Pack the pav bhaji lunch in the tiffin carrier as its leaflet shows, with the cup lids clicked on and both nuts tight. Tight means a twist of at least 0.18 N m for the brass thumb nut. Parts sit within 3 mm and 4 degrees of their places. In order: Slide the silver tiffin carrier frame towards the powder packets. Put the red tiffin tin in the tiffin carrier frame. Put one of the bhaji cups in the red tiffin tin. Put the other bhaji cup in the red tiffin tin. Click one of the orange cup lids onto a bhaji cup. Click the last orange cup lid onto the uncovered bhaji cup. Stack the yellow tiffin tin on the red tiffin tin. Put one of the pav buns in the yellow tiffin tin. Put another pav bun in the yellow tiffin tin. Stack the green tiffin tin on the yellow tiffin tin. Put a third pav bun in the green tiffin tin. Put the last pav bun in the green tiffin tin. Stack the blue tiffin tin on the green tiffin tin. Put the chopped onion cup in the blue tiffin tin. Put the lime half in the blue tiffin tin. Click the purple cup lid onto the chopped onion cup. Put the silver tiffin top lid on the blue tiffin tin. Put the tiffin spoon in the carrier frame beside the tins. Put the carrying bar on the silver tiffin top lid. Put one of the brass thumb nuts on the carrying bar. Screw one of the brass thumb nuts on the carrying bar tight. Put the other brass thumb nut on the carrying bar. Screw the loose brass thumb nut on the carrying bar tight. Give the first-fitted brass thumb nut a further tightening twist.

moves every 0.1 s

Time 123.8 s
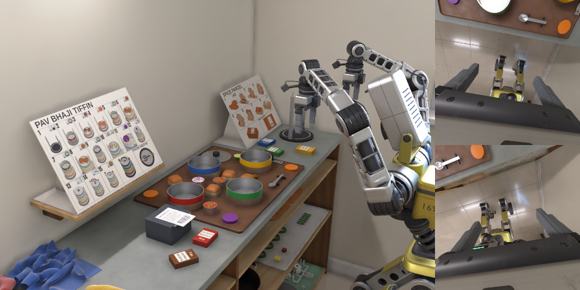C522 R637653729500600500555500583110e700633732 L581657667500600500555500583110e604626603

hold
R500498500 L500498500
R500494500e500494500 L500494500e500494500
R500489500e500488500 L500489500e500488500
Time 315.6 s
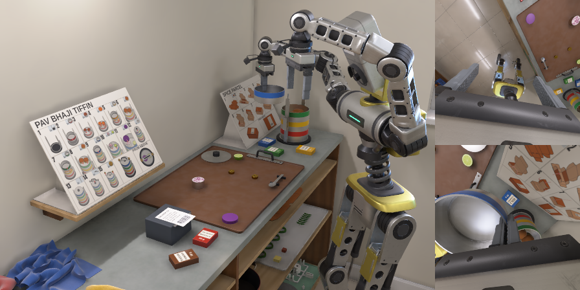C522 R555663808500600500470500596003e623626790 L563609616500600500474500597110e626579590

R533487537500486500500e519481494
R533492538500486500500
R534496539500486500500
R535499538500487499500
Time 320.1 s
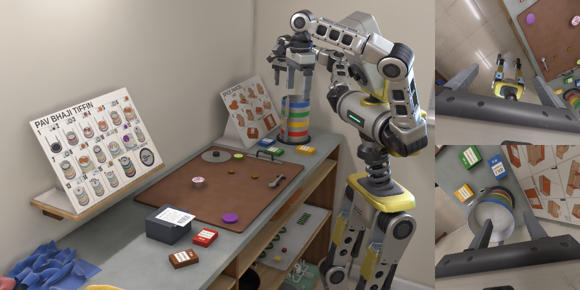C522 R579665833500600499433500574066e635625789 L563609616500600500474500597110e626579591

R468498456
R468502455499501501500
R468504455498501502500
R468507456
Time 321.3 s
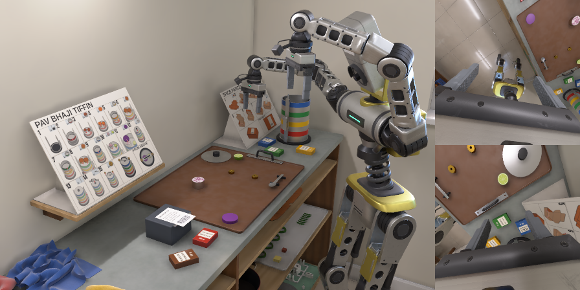C522 R538679776495600495434500575070e611636791 L563609616500600500474500597110e626579591

R470518459499500501500
R470518459499500501500
R470519459499500501500
R470519459499500501500
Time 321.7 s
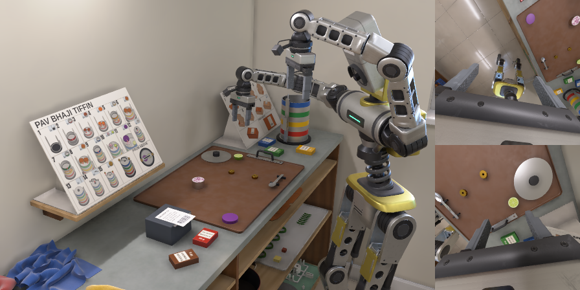C522 R525688757494600494434501575070e593650786 L563609616500600500474500597110e626579591

R470518458499500502500
R471519459
R471519459499500501500
R470518459499500501500
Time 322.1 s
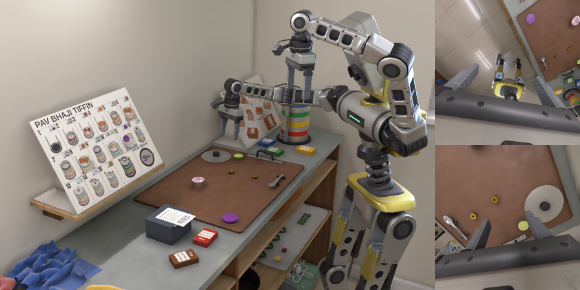C522 R512696739493599493434501575070e577661774 L563609616500600500474500597110e626579591

R470518459499500502500
R471519459499500502500
R471519459499500502500
R470519459
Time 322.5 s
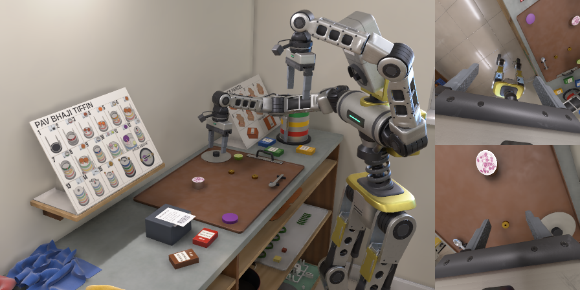C522 R498704720491599491434501575070e565667758 L563609616500600500474500597110e626579591

R470518459499500502500
R470518459
R472518462
R477514469499500502500
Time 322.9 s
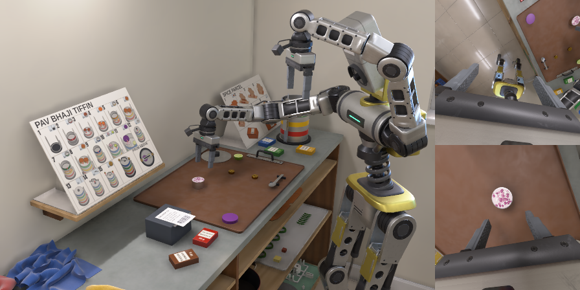C522 R487711704490599490434501575070e556668738 L563609616500600500474500597110e626579591

R484510478
R491505490
hold
hold
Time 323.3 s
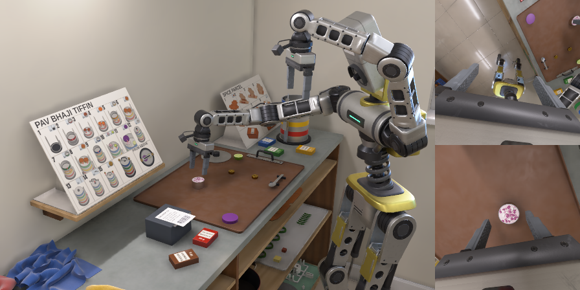C522 R481715696489599490434500575070e553667730 L563609616500600500474500597110e626579591

hold
R500515500
R499529501
R500530501
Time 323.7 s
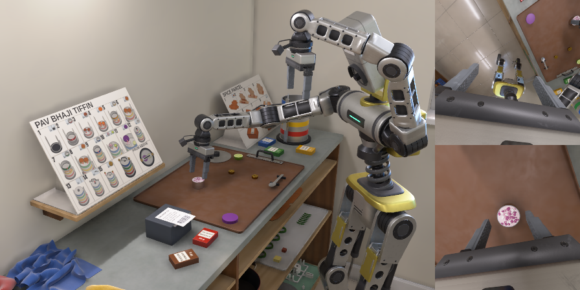C522 R481721696488599490434500575070e554669730 L563609616500600500474500597110e626579591

R500523501
R500517500
R500510500
R500505500
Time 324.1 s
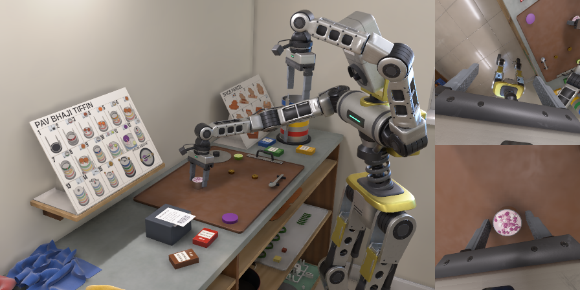C522 R481729697488599490434500575070e555672728 L563609616500600500474500597110e626579591

hold
hold
R500500500500500500460
R500500500500500500460
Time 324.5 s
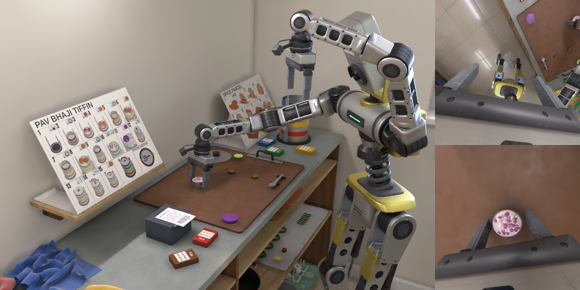C522 R481730697488599490434500575056e555672728 L563609616500600500474500597110e626579591

R500500500500500500460
R500500500500500500490
R500500500500500500490
R500500500500500500490
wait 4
R500484501
R502467502
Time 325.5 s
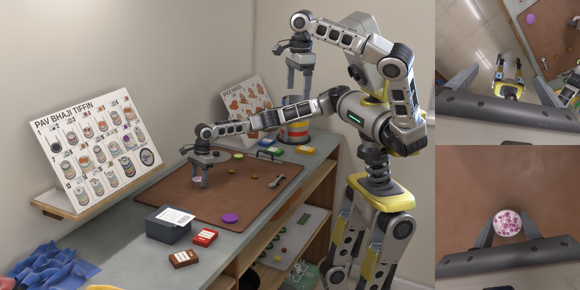C522 R481727697488599490434500575051e555672729 L563609616500600500474500597110e626579591

R507456508e500486523
R514455516500499500500
R523462526
R529472533500499499500
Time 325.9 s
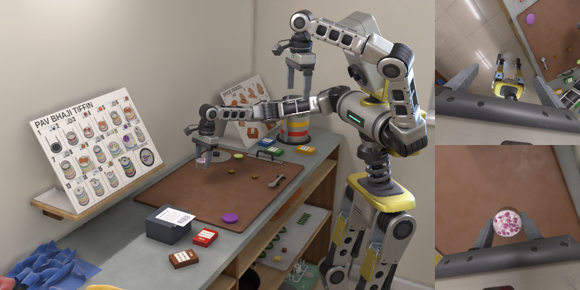C522 R485710702487599490433499575051e557667742 L563609616500600500474500597110e626579591

R533479538500498499500
R534481539
R535482540500499499500
R535483540500498499500
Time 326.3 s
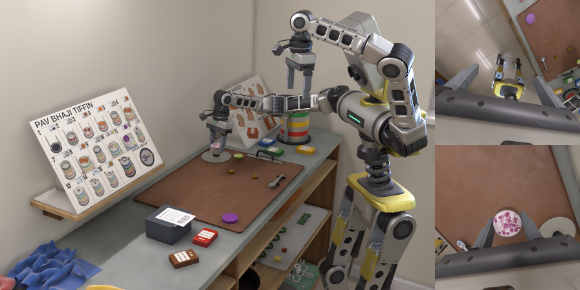C522 R502700720488599490432499573051e567666762 L563609616500600500474500597110e626579591

R534483539
R534482539
R534482539500499499500
R535482539500498499500
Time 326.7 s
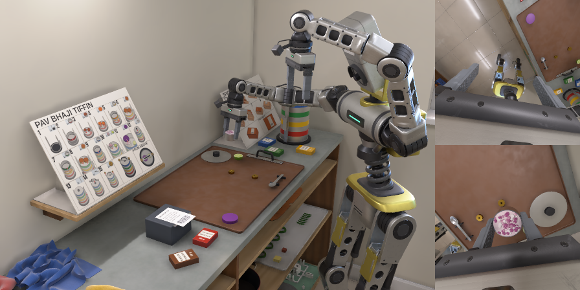C522 R515693735488599489431499572051e582660778 L563609616500600500474500597110e626579591

R534482539500498500500
R534482539
R534482539499499499500
R534482539499498499500e550451511
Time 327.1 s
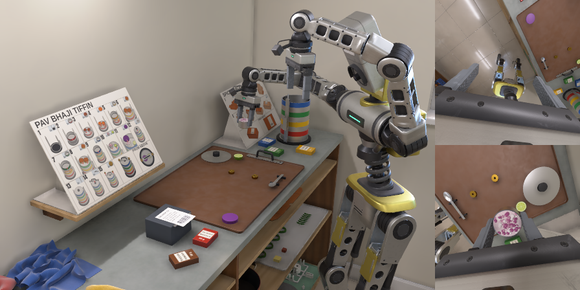C522 R532684755489599489429500570051e603641790 L563609616500600500474500597110e626579591

R534482539500498500500e549458504
R534482539
R534482539500499500500
R534482539500498500500
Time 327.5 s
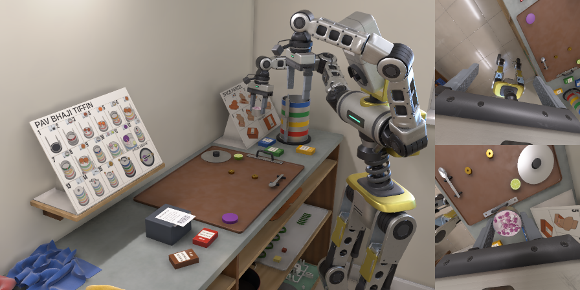C522 R547676772489599488427500569051e625626790 L563609616500600500474500597110e626579591

R534482539
R534482539501499499500
R533483539
R533484539500499499500
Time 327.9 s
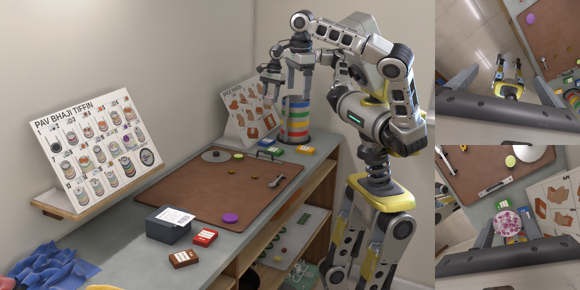C522 R560669787489599488426500567051e640621787 L563609616500600500474500597110e626579591

R534486539500498500500
R535488540
R535491541501499499500
R535494541501498499500
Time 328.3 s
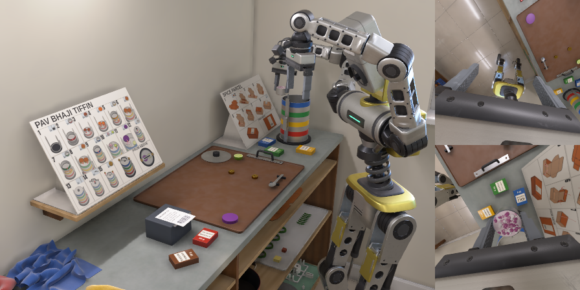C522 R578663807489599488425500566051e648622784 L563609616500600500474500597110e626579591

R535497541
R535499540500499500500
R536500540
R534501539501499500500
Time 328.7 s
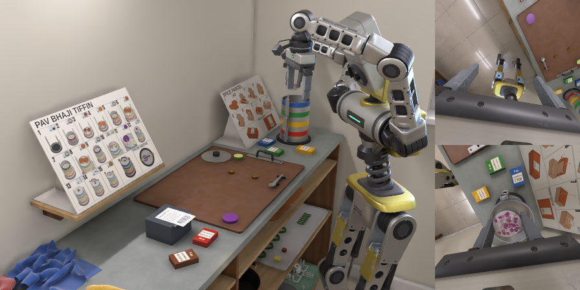C522 R592662823489599487423500564051e651624784 L563609616500600500474500597110e626579591

R527501532
R519501522500499499500
R509501511
hold
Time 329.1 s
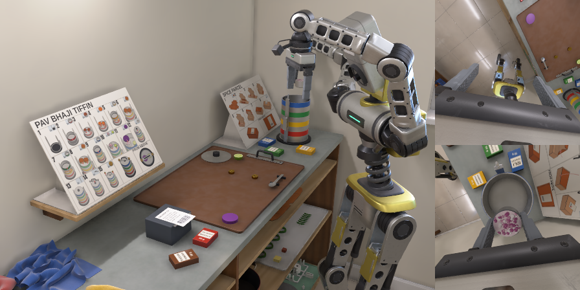C522 R603663835490599487422500563051e649625785 L563609616500600500474500597110e626579591

R500499500501500500500
R500499500
R499502500
R499512500
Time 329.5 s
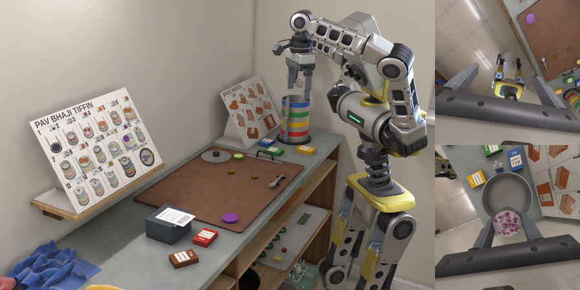C522 R603663836490599488422500563051e649625785 L563609616500600500474500597110e626579591

R499523500e504505501
R500531501
R500534501
R500535500
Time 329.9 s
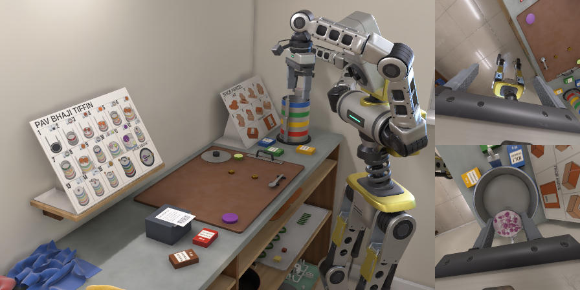C522 R603676836490599488422500563051e652629785 L563609616500600500474500597110e626579590

R500532500
R500524500
R500516500
R500510500
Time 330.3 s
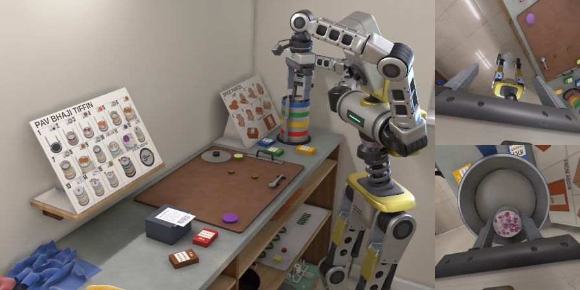C522 R602687836490599488422500563051e653634786 L563609616500600500474500597110e626579590

R500507500
R500504500
hold
hold
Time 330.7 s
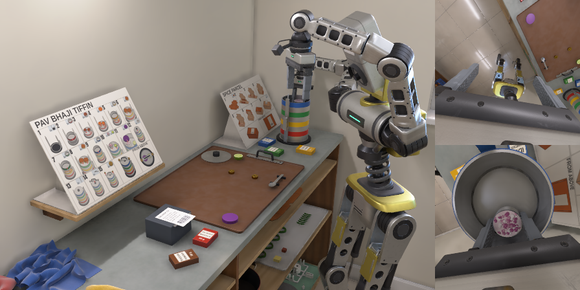C522 R602690836490599488422500563051e653635786 L563609616500600500474500597110e626579590

R500500500500500500510
R500500500500500500509
hold
hold
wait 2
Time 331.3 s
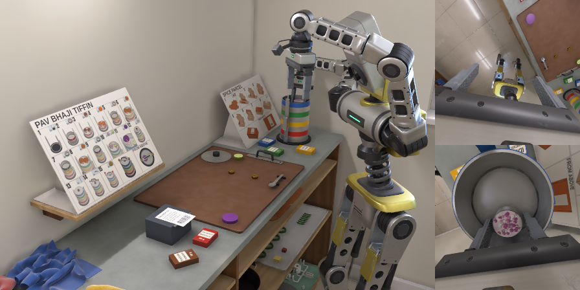C522 R602690836490599488422500563060e653635786 L563609616500600500474500597110e626579590

R500484500
R500468500
R499457498
R494453495500501500500
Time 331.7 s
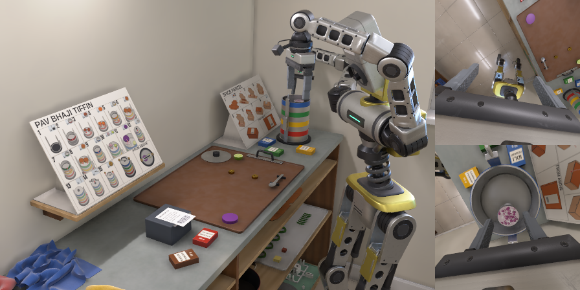C522 R602677836490599488422500563060e652630785 L563609616500600500474500597110e626579591

R483461485500502500500
R472473474500504499503
R465486468500505499500e496487497
R462496465500505500500
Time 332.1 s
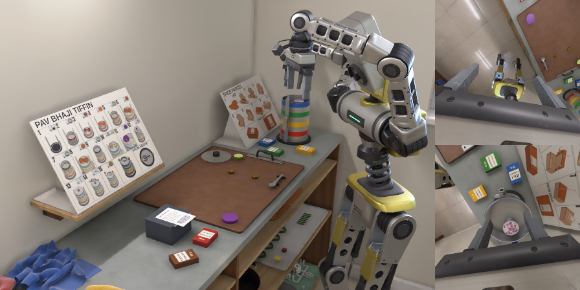C522 R589664824490599489427500568063e650624784 L563609616500600500474500597110e626579591

R461502464500505500500
R461505465500505500500
R462510465500505500500
R463515466499506500500
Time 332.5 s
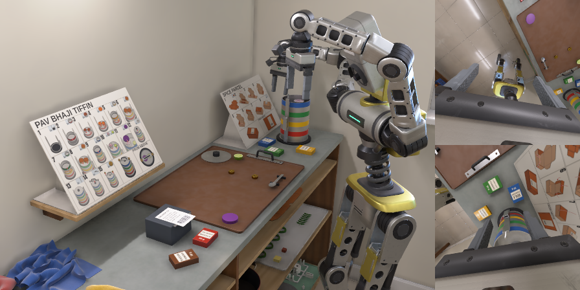C522 R574667810490599491431500573063e645622786 L563609616500600500474500597110e626579591

R465521468499506500500
R467526469500505500500
R468529471500505500500
R469531472500505500500
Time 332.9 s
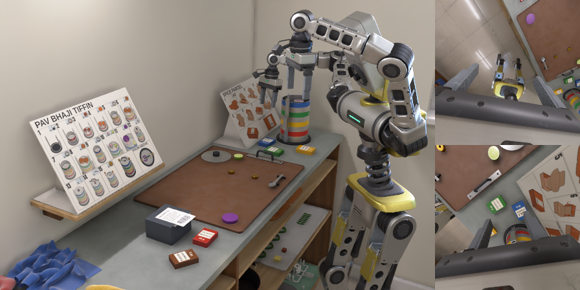C522 R557680795490599492439500579063e636624788 L563609616500600500474500597110e626579591

R470532472501505500500
R470532472500506500500
R470532472500506500500
R470532473500505500500
